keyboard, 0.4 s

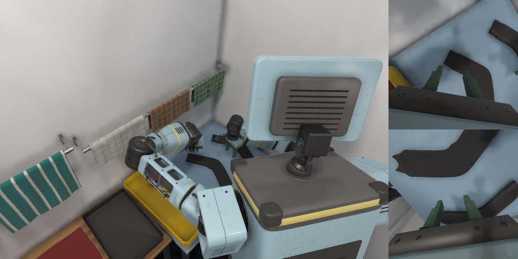R 221 1007 862, 2 100 -1, -55 2 84, 47. L 7 972 850, 0 93 37, 100 0 -1, 47. Base. Camera 1099, 2 70 72, 100 -2 0

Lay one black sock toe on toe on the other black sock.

B 0 0 -1.9
